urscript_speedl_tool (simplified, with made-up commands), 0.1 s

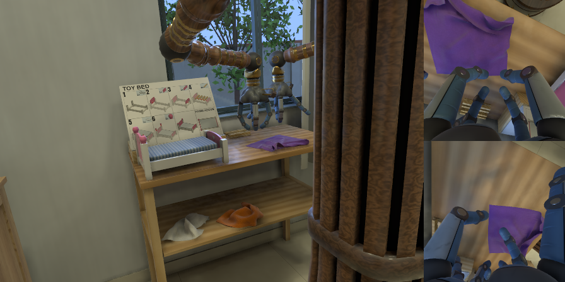R 311 290 1409, 0 100 0, -6 0 -100, 42, tips 0 -31 179, 144 0 160, 0 31 179, -146 0 158. L 174 290 1284, 0 100 0, -6 -1 -100, 43, tips 0 31 179, 31 0 179, 0 -31 179, -31 0 179. Base. Camera 1144, -2 26 97, 100 8 0

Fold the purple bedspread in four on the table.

right: speedl(in_tool([-0.005, 0.004, 0.030, 0.00, 0.00, 0.00]), a=5)
right: rq_move(200)
right: set_thumb([0.000, 0.000, 0.000])
right: set_index([0.000, 0.000, 0.000])
right: set_middle([0.000, 0.000, 0.000])
right: set_ring([0.000, 0.000, 0.000])
left: speedl(in_tool([-0.012, 0.012, 0.030, 0.00, 0.00, 0.00]), a=5)
left: rq_move(199)
left: set_thumb([0.000, 0.000, 0.000])
left: set_index([0.000, 0.000, 0.000])
left: set_middle([0.000, 0.000, 0.000])
left: set_ring([0.000, 0.000, 0.000])
set_base([0.000, 0.000, 0.00])
